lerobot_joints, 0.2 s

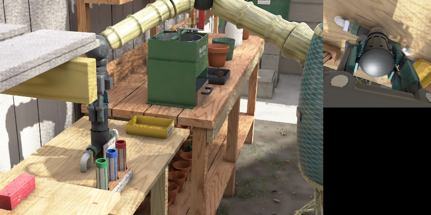R joints 116 30 54 87 -65 -71 -129, 844 -155 159, 0 0 -100, -9 -100 0, 51. Torso joints 656. Camera 504 1356 731, 8 -94 -34, -100 -8 1
{"j1.pos": 115.7, "j2.pos": 30.0, "j3.pos": 54.0, "j4.pos": 86.9, "j5.pos": -65.5, "j6.pos": -70.6, "j7.pos": -129.4, "grip.pos": 45, "t1.pos": 656.3}

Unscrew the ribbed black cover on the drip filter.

{"j1.pos": 113.9, "j2.pos": 30.7, "j3.pos": 57.2, "j4.pos": 86.2, "j5.pos": -67.1, "j6.pos": -73.3, "j7.pos": -155.4, "grip.pos": 37, "t1.pos": 654.9}
